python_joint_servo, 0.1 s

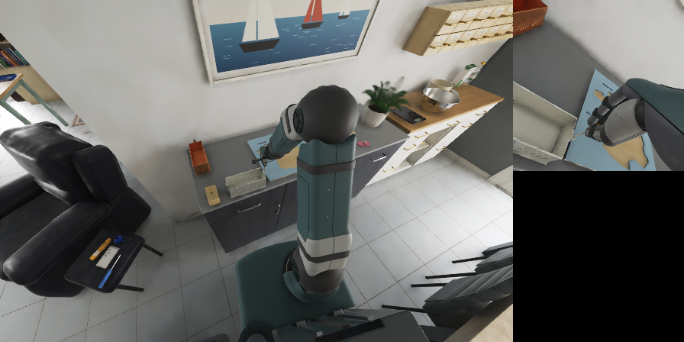R joints 2 24 124 -6 0, 565 1 152, 1 0 -100, 100 -3 1, 2, tips 15 37 125, 21 52 124, 4 57 126. Torso joints 804. Base. Head -12 52. Camera 13 157 810, 61 -13 -78, -21 -98 0
arm.servo_j([0.029, 0.422, 2.168, -0.099, -0.003])
arm.gripper.move(0.002)
arm.move_thumb(0.015, 0.037, 0.125)
arm.move_index(0.021, 0.052, 0.124)
arm.move_middle(0.004, 0.057, 0.126)
torso.move(0.804)
base.move(0.000, 0.000, 0.000)
head.move(-0.207, 0.901)

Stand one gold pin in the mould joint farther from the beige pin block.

arm.servo_j([0.027, 0.435, 2.166, -0.107, -0.001])
arm.gripper.move(0.000)
arm.move_thumb(0.015, 0.040, 0.124)
arm.move_index(0.021, 0.051, 0.124)
arm.move_middle(0.004, 0.055, 0.125)
